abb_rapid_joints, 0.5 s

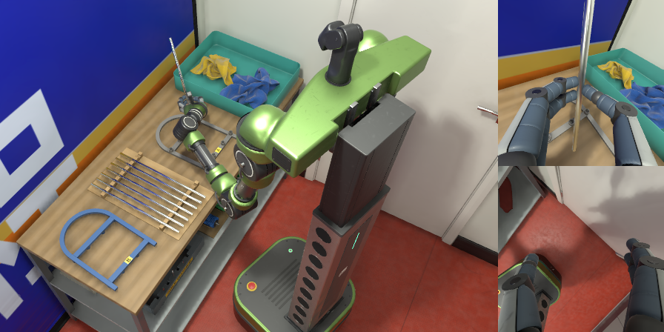R joints 79 1 94 27 -111 41, 205 -594 785, 8 -24 -97, -46 -87 18, 126, tips 0 -75 146, 12 74 147, -12 74 147. L joints -9 10 95 65 -62 43, 683 4 1009, 85 -36 -37, -36 -93 8, 3, tips 0 9 144, 12 -11 146, -12 -11 146. Torso joints 658. Base. Camera -480 871 2496, 41 -44 -80, -70 -71 3
T_ROB_R: MoveAbsJ [79.1,0.8,93.7,27.0,-111.4,40.6], vmax, fine, tool0;
T_ROB_R: g_MoveTo 126.1;
T_ROB_R: Set_thumb [0.0,-74.9,145.6];
T_ROB_R: Set_index [11.5,73.6,146.7];
T_ROB_R: Set_middle [-11.5,73.6,146.7];
T_ROB_L: MoveAbsJ [-9.0,9.7,94.9,65.4,-61.5,42.8], vmax, fine, tool0;
T_ROB_L: g_MoveTo 2.7;
T_ROB_L: Set_thumb [0.0,9.2,143.5];
T_ROB_L: Set_index [11.5,-10.6,146.1];
T_ROB_L: Set_middle [-11.5,-10.6,146.0];
Set_torso [657.8];
Set_base [0.0,0.0,0.0];

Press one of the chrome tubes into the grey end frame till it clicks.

T_ROB_R: MoveAbsJ [79.1,0.7,93.7,27.1,-111.5,40.6], vmax, fine, tool0;
T_ROB_L: MoveAbsJ [-15.5,13.5,76.2,90.0,-48.5,-0.1], vmax, fine, tool0;
T_ROB_L: g_MoveTo 0.0;
T_ROB_L: Set_thumb [0.0,-18.8,125.5];
T_ROB_L: Set_index [11.5,15.9,131.8];
T_ROB_L: Set_middle [-11.5,15.8,131.8];
Set_base [0.0,-0.2,0.0];
